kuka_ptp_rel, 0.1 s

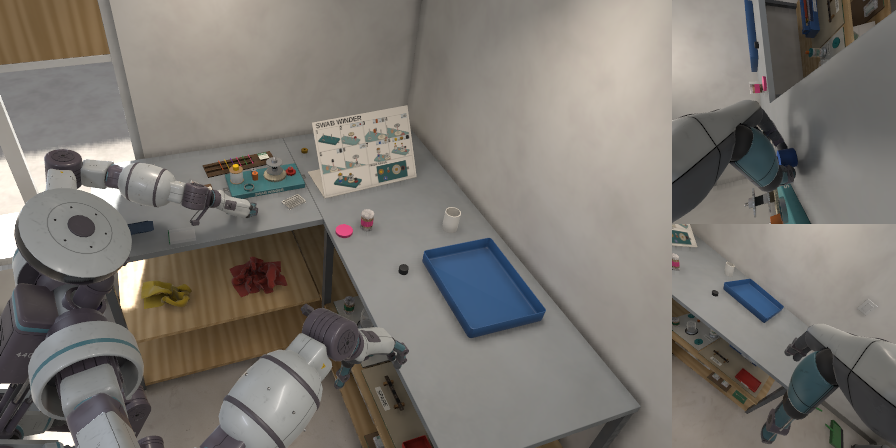R joints 36 109 20 108 99 -67 25, 661 -496 314, 0 0 -100, 100 0 0, 119, tips 21 -14 152, 30 130 154, 6 130 155. L joints 101 85 -76 121 24 -38 2, 748 491 24, 60 56 -57, -68 74 0, 15, tips 22 -32 153, 23 -80 154, 9 -56 78. Torso joints 266. Base. Camera 212 -1083 1387, 38 65 -66, 88 -48 4

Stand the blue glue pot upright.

L: GRIP(17.0)
L: SET_thumb({thumb_x -1.5, thumb_y 10.8, thumb_z 2.1})
L: SET_index({index_x -1.1, index_y -8.5, index_z 2.0})
